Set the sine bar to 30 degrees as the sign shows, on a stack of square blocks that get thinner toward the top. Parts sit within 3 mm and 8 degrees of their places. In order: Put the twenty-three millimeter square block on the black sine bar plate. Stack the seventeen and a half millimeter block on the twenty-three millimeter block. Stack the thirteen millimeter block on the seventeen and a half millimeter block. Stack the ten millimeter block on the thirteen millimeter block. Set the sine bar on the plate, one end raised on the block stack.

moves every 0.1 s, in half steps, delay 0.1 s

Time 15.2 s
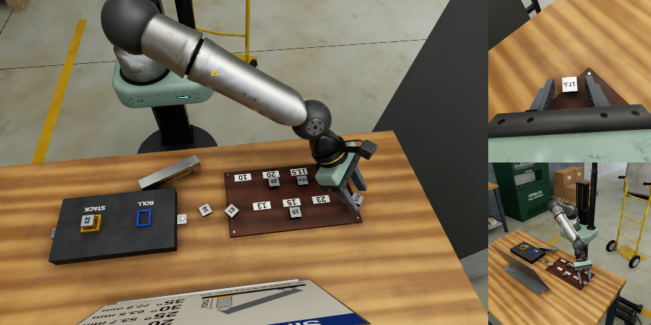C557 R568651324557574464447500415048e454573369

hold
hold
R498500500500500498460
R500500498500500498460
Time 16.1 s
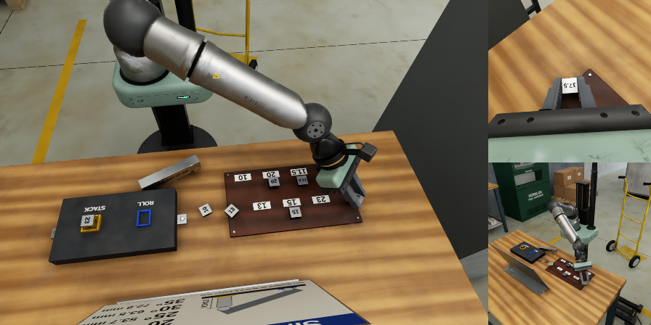C557 R569651323557574464447500415023e455574369

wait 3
R500488500
R496472499
R485450492
R471438483500498502500
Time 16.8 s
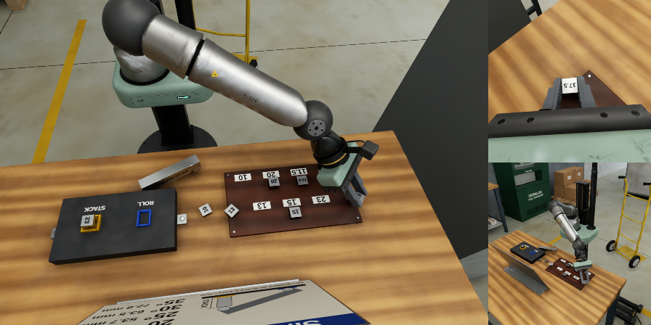C557 R568647323557574464447500415023e452572369

R447440471501498504500
R427448462503498505500
R415454459505498505500
R410462462506498508500
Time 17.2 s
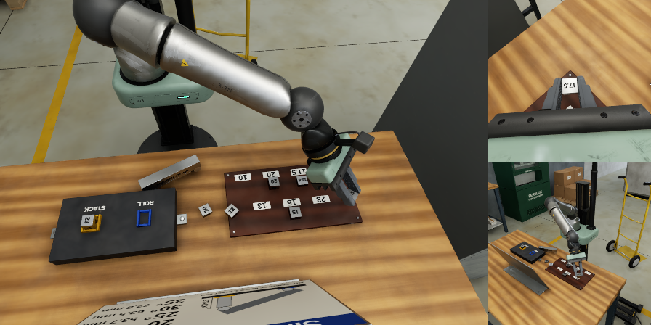C557 R557636317556575465448500415023e442568368

R405470469506498510500
R399474476506500510500
R396476486506502510500
R397480494506504510500e425482513
